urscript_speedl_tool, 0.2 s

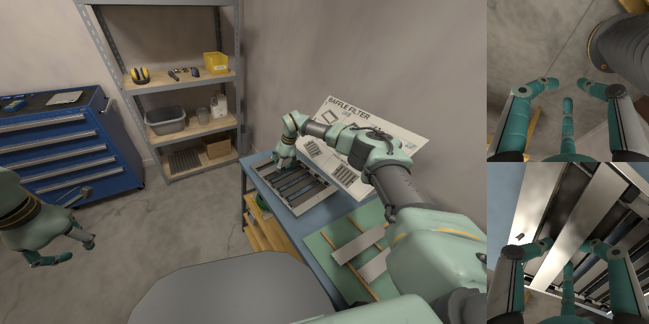R 184 551 558, -3 100 0, 52 2 -85, 43, tips 0 -34 147, 22 15 145, -24 15 145. L -411 428 152, 0 100 1, 100 0 1, 34, tips 0 25 147, 22 -12 146, -21 -13 147. Base. Camera 1432, 0 68 73, 100 0 0

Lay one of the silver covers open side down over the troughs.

speedl(in_tool([-0.001, -0.010, 0.001, 0.00, 0.00, 0.00]), a=5) # right
rq_move(167) # right
set_thumb([0.000, -0.014, 0.000]) # right
set_index([0.015, 0.010, 0.000]) # right
set_middle([-0.011, 0.009, 0.001]) # right
speedl(in_tool([0.000, 0.000, 0.000, 0.00, 0.00, 0.00]), a=5) # left
rq_move(194) # left
set_thumb([0.000, 0.000, 0.000]) # left
set_index([0.000, 0.000, 0.000]) # left
set_middle([0.000, 0.000, 0.000]) # left
set_base([0.000, 0.000, 0.00])
